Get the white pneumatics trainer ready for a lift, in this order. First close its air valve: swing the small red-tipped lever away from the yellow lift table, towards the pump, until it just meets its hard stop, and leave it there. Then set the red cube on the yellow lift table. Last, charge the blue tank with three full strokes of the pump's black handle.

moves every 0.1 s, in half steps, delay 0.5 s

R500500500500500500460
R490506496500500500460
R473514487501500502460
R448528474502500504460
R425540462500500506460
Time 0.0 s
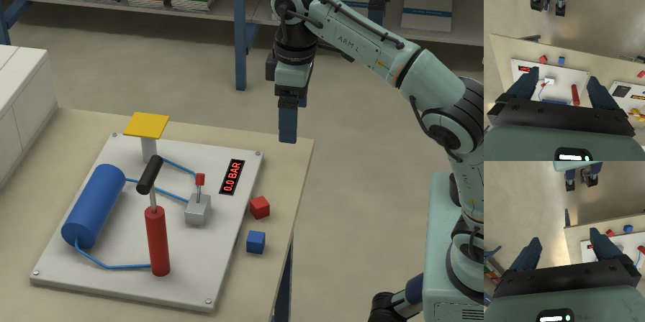C540 R562707603500600500479500402094e631674612 L518707524500600500480500402094e577678489

R406550453501500508479
R395556447502500510500
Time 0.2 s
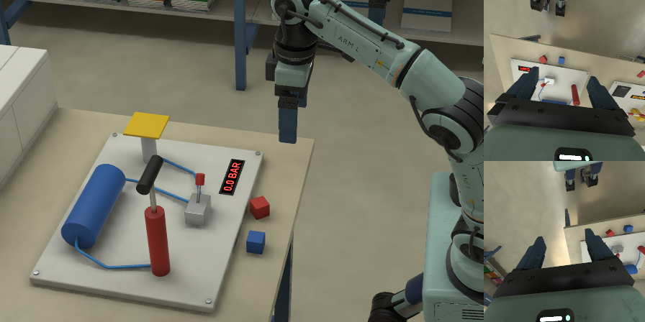C540 R562707603500600500479500402077e631674612 L518707524500600500480500402094e577678489

R388558445502500510500
R385560444502500510500
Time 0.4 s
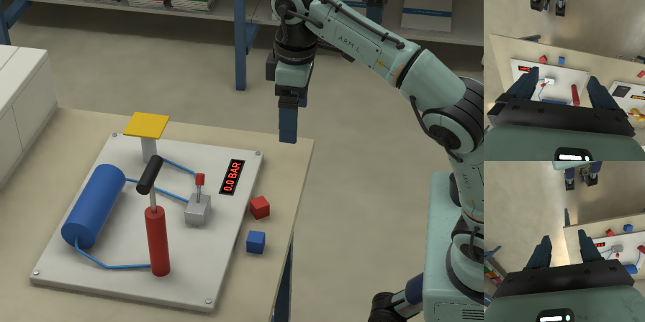C540 R559708602500600500479500402037e630674612 L518707524500600500480500402094e577678489

R385560442500500511500
R385560442500500511500
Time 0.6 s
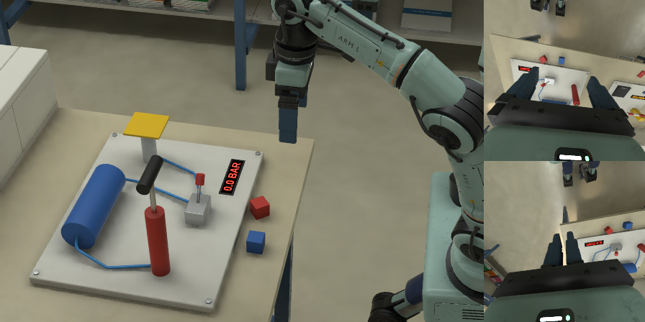C540 R553712599498600501479500402000e626674613 L518707524500600500480500402094e577678489

R385560442501500513500
R385560442503500512500
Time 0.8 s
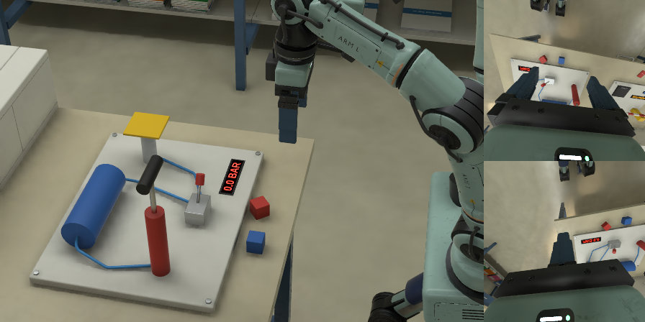C540 R544716595496600501479500402000e619675615 L518707524500600500480500402094e577678489

R385560442503500512500
R385560442502500510500
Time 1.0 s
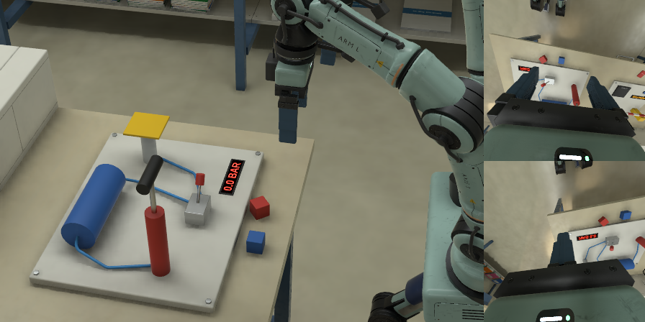C540 R535721590493600502479501402000e610676616 L518707524500600500480500402094e577678489

R385562442502500510500
R385564444502500510500
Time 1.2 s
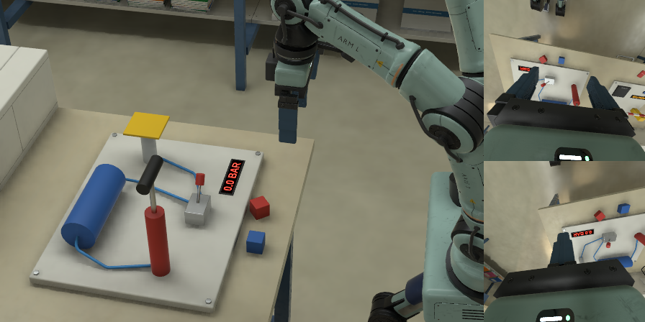C540 R526726585491600502479500402000e600679617 L518707524500600500480500402094e577678489

R387568448503500512500
R390574451503500512500
